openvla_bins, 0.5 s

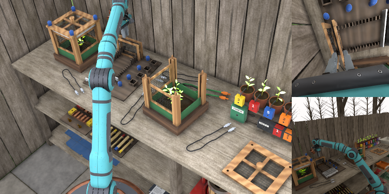R -127 -387 2271, 8 72 69, -58 60 -56, 20. Base. Camera 2298, -9 -72 -69

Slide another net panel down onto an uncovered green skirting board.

145 163 148 128 128 128 45 128 128 128
